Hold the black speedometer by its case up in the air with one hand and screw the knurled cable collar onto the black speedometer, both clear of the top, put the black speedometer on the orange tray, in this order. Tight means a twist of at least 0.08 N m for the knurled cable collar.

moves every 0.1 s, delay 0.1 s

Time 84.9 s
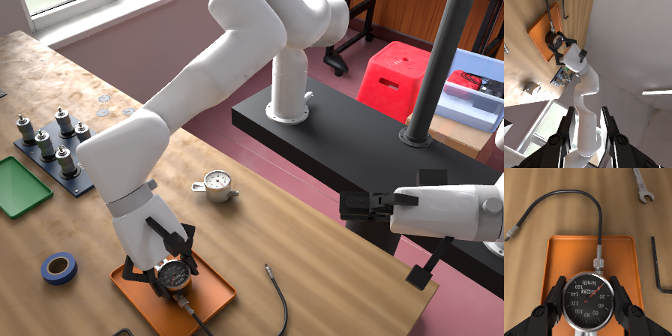C544 R464679356543581460430501428058e513599450 L532625354403514518479414453036e649563414

hold
R500500500500500500523
hold
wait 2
R500499500
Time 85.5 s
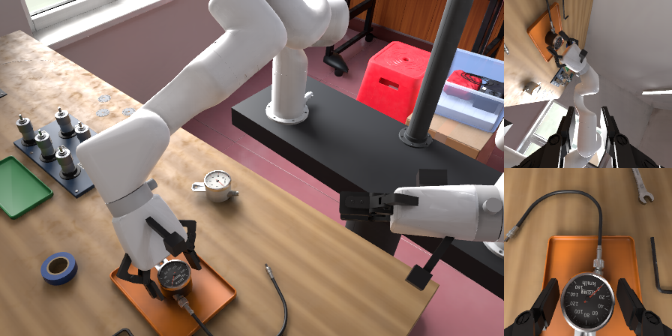C544 R464679356543581460430501428082e513599450 L532625354403514518479414453036e649563414

R498491502
R496479504
R492464507
R492457508
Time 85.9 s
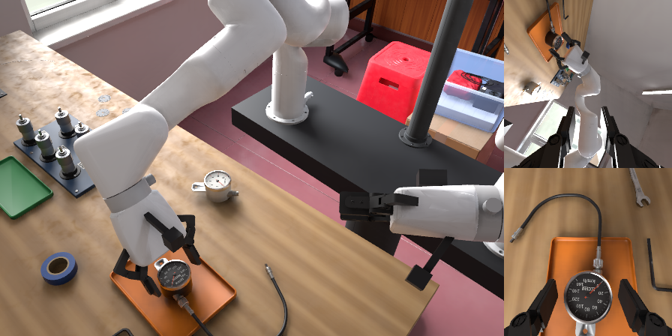C544 R463675357543581459430501428082e513597451 L532625354403514518479414453036e649563414

R491452508e497486511
R492454508e496488509
R493461508e495491508
R494469506
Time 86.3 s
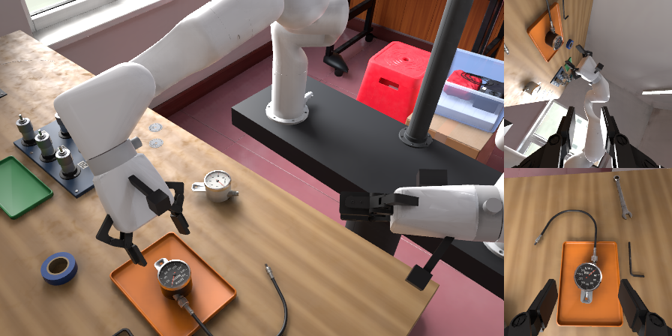C544 R459654360543581459430501428081e512589456 L532625354403514518479414453036e649563414

R496483504
hold
hold
hold
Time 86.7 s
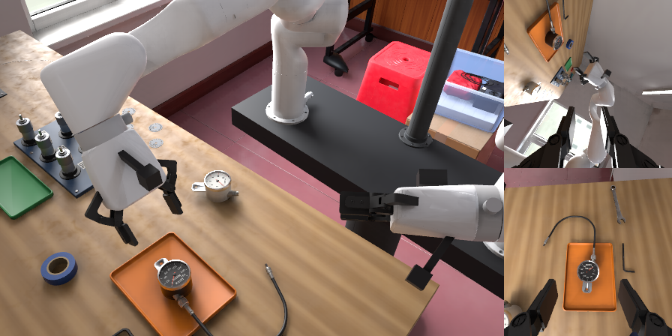C544 R458648362543581460430501428081e511588457 L532625354403514518479414453036e649563414

hold
hold
hold
hold
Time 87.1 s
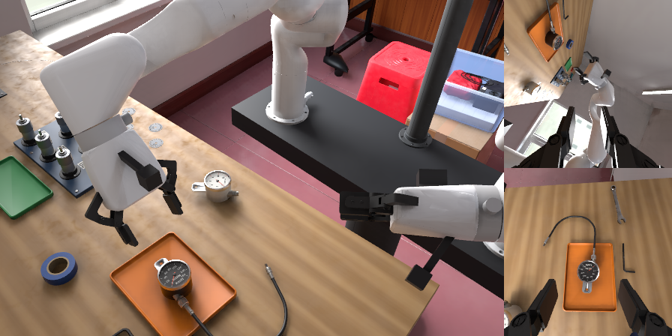C544 R458648362543581460430501428082e511588457 L532625354403514518479414453036e649563414

hold
hold
hold
hold
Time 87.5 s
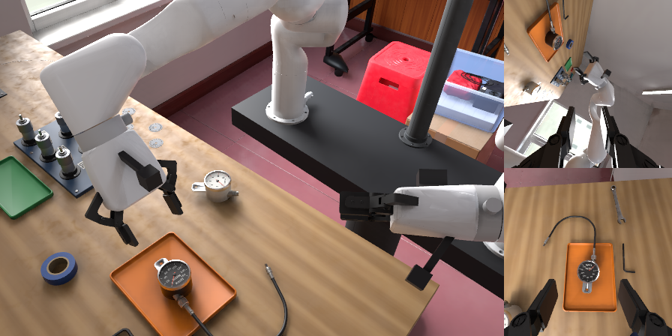C544 R458648362543581460430501428082e511588457 L532625354403514518479414453036e649563414

done
